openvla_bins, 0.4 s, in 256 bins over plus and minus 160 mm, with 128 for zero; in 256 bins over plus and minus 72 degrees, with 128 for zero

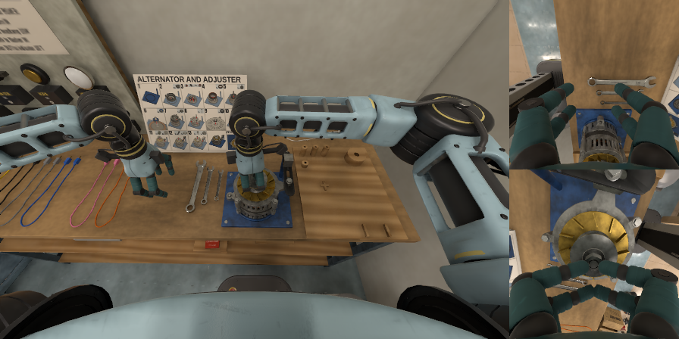R -15 28 504, -2 58 82, 21 80 -56, 10, tips 19 -13 107, 19 13 107, -19 6 108, -19 -6 108. L -258 34 485, 0 58 82, 1 -82 58, 55, tips 19 35 132, 19 -36 131, -19 -35 131, -19 35 131. Base. Head 0 54. Camera 579, 0 -58 -81

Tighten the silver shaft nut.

134 119 135 127 178 198 20 128 128 128 128 128 128 128 128 128 128 128 128 128 128 128 128 128 128 125 128 128 128 128 128 128 128 128 128 128 128 128 128 128 128 128 128
